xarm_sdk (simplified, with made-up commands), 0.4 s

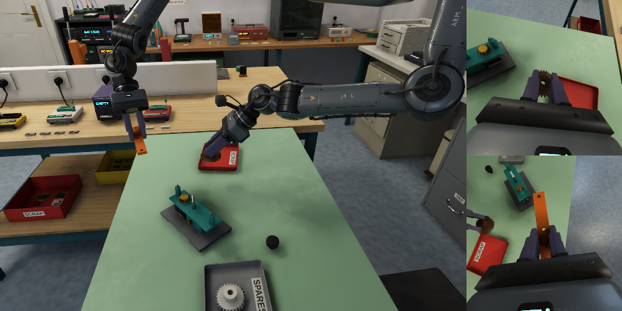R 620 -225 1016, 19 62 -76, 96 -29 0, 23. L 463 -101 967, 58 -42 -70, -59 -81 0, 23. Base. Camera 854 489 1401, -53 -65 -54, -77 63 -1
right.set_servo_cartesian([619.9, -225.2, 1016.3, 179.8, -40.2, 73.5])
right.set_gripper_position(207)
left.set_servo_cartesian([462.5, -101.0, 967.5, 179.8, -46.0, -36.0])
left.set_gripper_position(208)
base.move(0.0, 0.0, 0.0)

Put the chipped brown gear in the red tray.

right.set_servo_cartesian([619.9, -225.3, 1016.5, 179.8, -40.3, 73.5])
right.set_gripper_position(0)
left.set_servo_cartesian([401.6, -153.1, 931.6, 180.0, -46.0, -44.1])
left.set_gripper_position(0)
base.move(0.1, 0.1, 0.0)
